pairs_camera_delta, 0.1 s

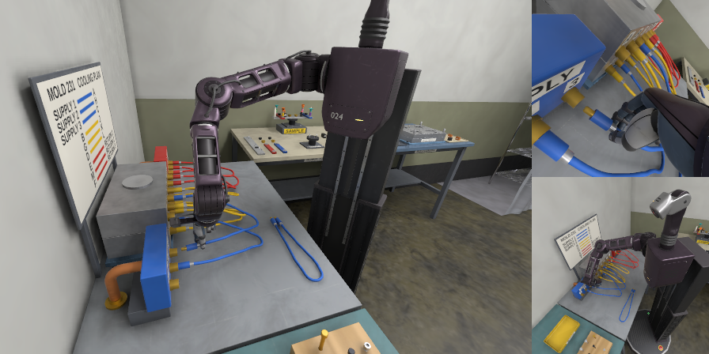R -179 185 700, -2 94 35, -39 -33 86, 2, tips 12 29 104, 21 45 106, 6 44 105, -9 36 47, -18 35 42. Base. Camera 572, 7 -90 -44

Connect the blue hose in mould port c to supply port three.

position x=-4 y=+5 z=+1 rotation rx=+0.3 ry=+0.3 rz=-0.6 grip=-2 thumb thumb_x=+4 thumb_y=+24 thumb_z=-10 index index_x=-4 index_y=-12 index_z=-6 middle middle_x=-2 middle_y=-11 middle_z=-6 ring ring_x=+0 ring_y=+0 ring_z=+0 little little_x=+0 little_y=+0 little_z=+0 | base forward=+0 left=+0 turn_left=+0.0
